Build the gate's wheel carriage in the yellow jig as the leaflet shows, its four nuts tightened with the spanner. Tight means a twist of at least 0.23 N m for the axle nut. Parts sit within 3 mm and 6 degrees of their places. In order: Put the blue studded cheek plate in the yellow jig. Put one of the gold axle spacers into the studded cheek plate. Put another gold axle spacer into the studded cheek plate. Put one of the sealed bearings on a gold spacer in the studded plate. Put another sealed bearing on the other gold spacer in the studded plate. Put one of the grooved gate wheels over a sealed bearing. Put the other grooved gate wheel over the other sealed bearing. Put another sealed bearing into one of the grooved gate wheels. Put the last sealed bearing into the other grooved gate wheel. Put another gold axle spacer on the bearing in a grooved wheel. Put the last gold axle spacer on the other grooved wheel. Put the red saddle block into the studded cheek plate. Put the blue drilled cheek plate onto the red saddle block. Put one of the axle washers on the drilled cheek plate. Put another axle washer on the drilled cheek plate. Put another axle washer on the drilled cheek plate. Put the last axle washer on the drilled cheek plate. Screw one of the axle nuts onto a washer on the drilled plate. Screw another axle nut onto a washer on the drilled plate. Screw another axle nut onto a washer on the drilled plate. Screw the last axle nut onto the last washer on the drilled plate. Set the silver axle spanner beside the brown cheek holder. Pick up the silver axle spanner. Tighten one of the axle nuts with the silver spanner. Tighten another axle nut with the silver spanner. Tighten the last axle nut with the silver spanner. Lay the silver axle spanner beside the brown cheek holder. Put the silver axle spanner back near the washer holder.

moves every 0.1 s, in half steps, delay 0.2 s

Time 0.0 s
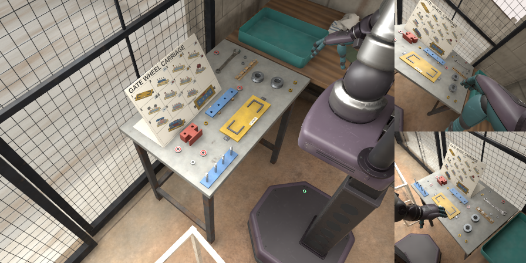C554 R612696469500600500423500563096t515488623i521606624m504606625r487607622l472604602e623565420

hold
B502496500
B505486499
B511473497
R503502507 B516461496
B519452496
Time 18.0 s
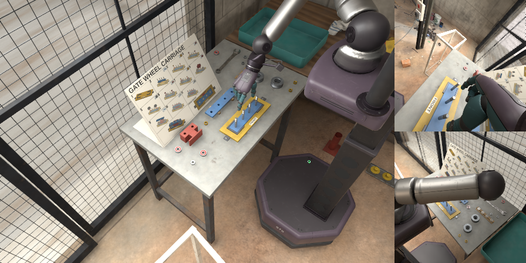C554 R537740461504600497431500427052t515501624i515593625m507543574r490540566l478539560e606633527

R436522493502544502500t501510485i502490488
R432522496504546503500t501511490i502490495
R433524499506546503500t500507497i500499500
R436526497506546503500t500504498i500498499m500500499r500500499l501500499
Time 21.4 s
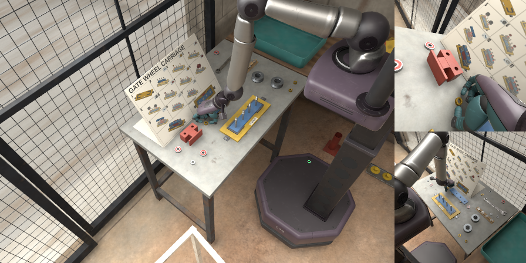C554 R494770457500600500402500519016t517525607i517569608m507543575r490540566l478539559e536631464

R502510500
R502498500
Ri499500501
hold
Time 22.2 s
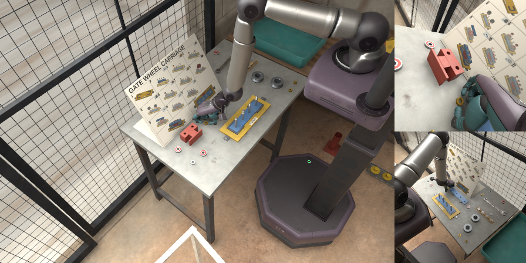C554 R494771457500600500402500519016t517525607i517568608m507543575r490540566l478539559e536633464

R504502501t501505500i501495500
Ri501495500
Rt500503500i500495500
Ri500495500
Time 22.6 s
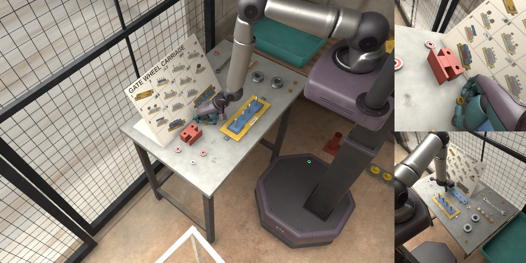C554 R494771457500600500402500519011t517529606i518565608m507543575r490540566l478539559e536633464

Ri500495500
Rt500502500i500496500
Rt500499500i500499500
R504498501t500502499i500498499m500500498r500500499
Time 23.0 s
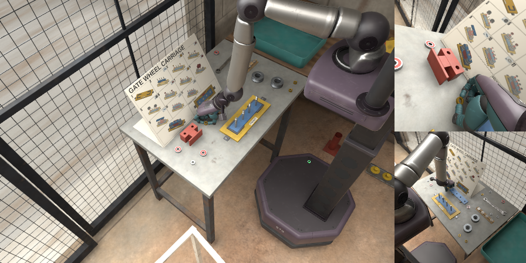C554 R494771457500600500402500519006t517531606i518560607m507543575r490540566l478539559e536633465

R504492501t501504498i501496498m500500497r500500497l501500497
R504478501t501506498m500500497
R502458500i501494498m500500497r500500497
R510438502500504500500t500506498m500500497r500500497l501501498
R526424504500510500500i501493497m500500497l501501498
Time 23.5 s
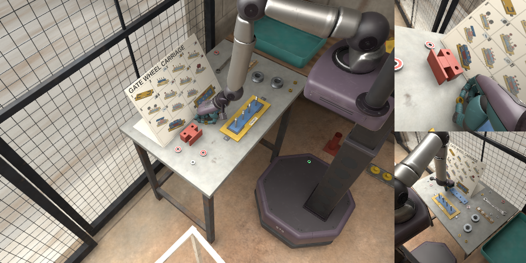C554 R495770457500600500402500519005t518532606i518560607m507543572r490540563l479539557e536632465

R548418504500518500500m500500497r500500497l500501498
R571424500500522500500m500500497l500500498
R589438489500524500500m500500497r500501497l500500498
R602454473500524500500
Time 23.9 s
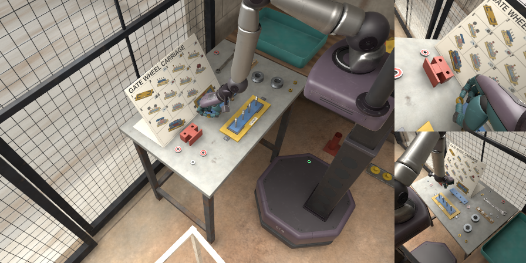C554 R499756458500600500403500526004t518532606i518560608m507543568r490540560l479540554e539620463

R604466461500520500500m500500497l500501498
R599476456500516498500
R584482462500512498500m500501498r500501499
R564488470500510498500
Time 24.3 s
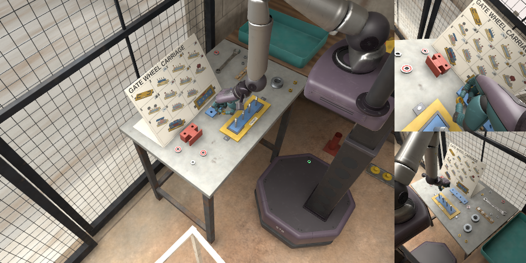C554 R516749453499600500408500538004t518532606i518560608m507544564r490541557l478541552e541611459

R542492481500506500500
Rr499501499l500501499
R511498498
hold
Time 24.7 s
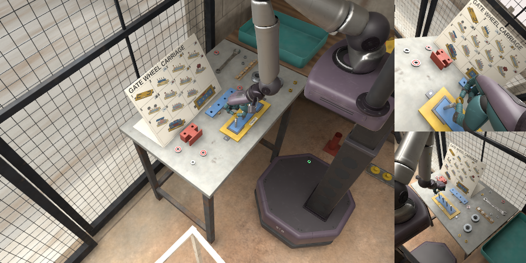C554 R526746448500600500410500543005t518532606i518560608m507544563r490542557l478541551e541609455

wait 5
R502498502
hold
hold
hold
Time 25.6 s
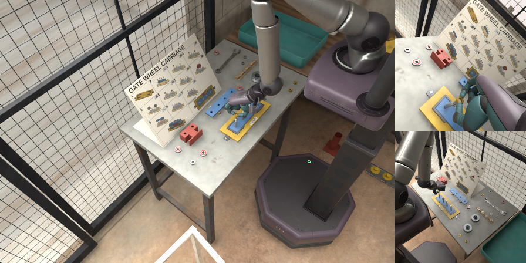C554 R527746448500600500410500543005t518532606i518560608m507544563r490542556l478542551e541610455

R504512501
R504522499
R504528499
R502522500
R502522500
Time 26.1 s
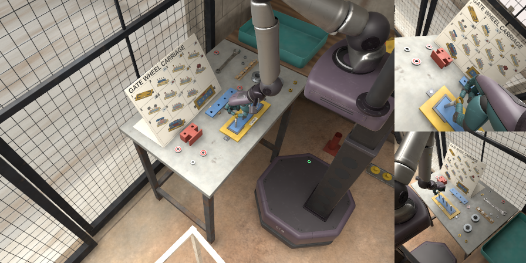C554 R527748448500600500410500543005t518532606i518560608m507544563r490542556l478542551e540611455

R502524500
R504536501
R502548500
R502556500
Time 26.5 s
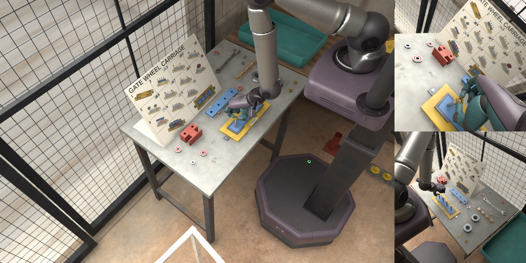C554 R527753448500600500410500543005t518532606i518560608m507544563r490542556l478542551e538616455

R502558500
R504548501
R504534501
R502518500
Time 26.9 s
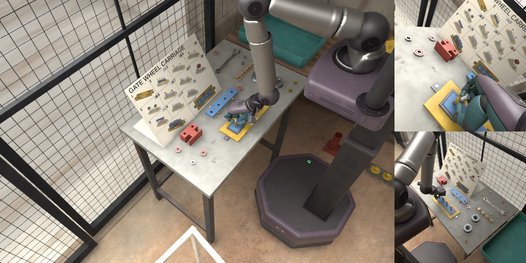C554 R527760448500600500410500543005t518532606i518559608m507544563r490542556l478542551e535626455

Rt500504498i501494497r500501500
R502500500t500501499i500498499
Rt500499500i500501500r500499500
R502498500t500496501i500503500r500499500
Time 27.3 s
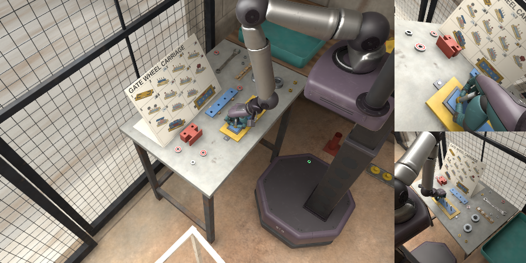C554 R527766448500600500410500543005t518532606i518559608m507544563r490542556l478542551e534631455

Rt500494501i500505500
Rt500494501i499507500m500499505r500499504l500498504
Rt500498500i499504500m500500506l500499503
Rt499499499m500500506r500499507l501498506
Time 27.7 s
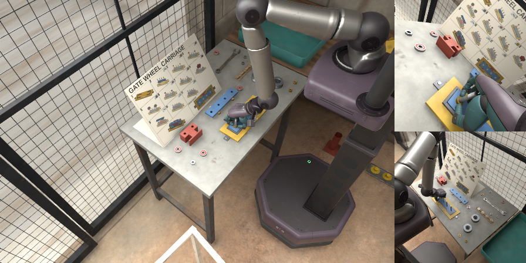C554 R527766448500600500410500543010t518529607i518563608m507544563r490542556l478542551e534631455

Rt499500499m500500506l501500503
R502482500t500501499m500500505r500500504l500500503
R504454501r500500502l500500502
R503422505t500499500i500502500r500500502
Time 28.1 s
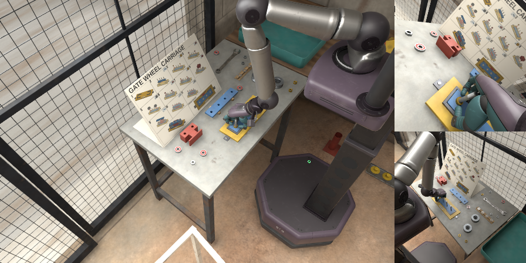C554 R527766448500600500410500543014t517526607i517567608m507544570r490540563l478540556e534630455

R503396517r500500502
R503400543500502500500m499500501l501500501
R505426580500504500500
R506462609500504500500
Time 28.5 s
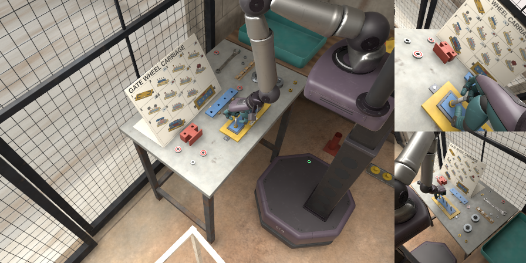C554 R527758449500600500410500543015t517526606i517568608m507544573r490540565l478540558e537619456

R507486627500504500500l500499501
R508500631500504500500
R508504633500506500500
R508506633
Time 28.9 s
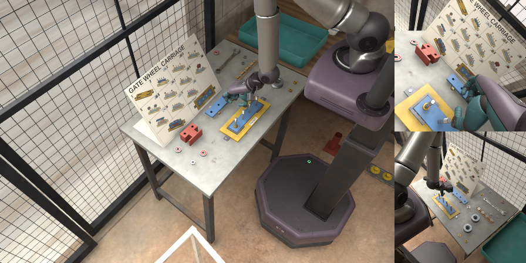C554 R527746465500600500411500545016t517525606i517569608m506544574r490540566l479540559e545608467

R506506633500506500500
R503506634
R499506634500504502500
R488508630500504502500
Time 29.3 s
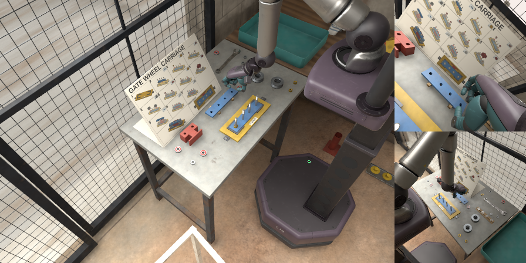C554 R528747488500600500412500548016t517525606i517569608m506544574r490540566l479539560e552608483

R472510627502504500500
R449510617502504500500
R429512606
R411514590
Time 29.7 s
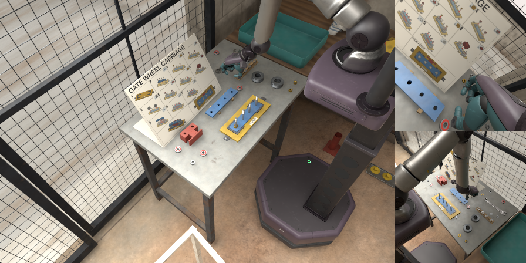C554 R526748508500600499413500550016t517525606i517569608m506544574r490540566l479539560e561610496

R398516574
R403526556
R425544536
R456548521
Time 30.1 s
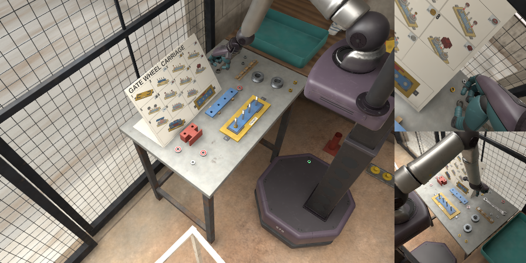C554 R511752528500600500414500551016t517525606i517569608m506544574r490540566l479539560e562617501

hold
hold
R500500500
hold
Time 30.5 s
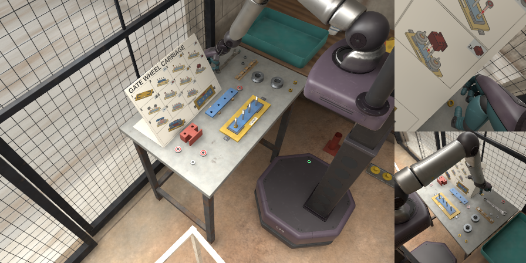C554 R501759533500600500414500551016t517525606i517569608m506544574r490540566l479539560e559627502

hold
R500524500
R498546500500502500500
R498558498
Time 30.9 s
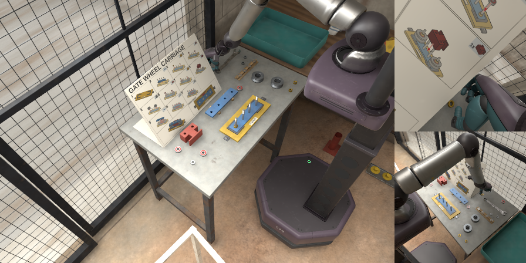C554 R500759533500600500414500551016t517525606i517569608m506544574r490540566l479539560e559628502

R498548500
R500536500
R502524500t500505500i500495500
R504516501
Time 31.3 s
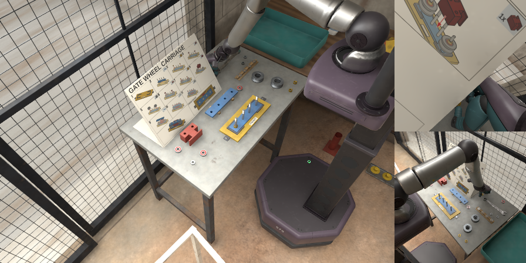C554 R500768533500600500414500552016t517525606i517569608m506544574r490540566l479539560e557635502

R502508500i501495500
Ri501494500
hold
Rt500502500i500495500
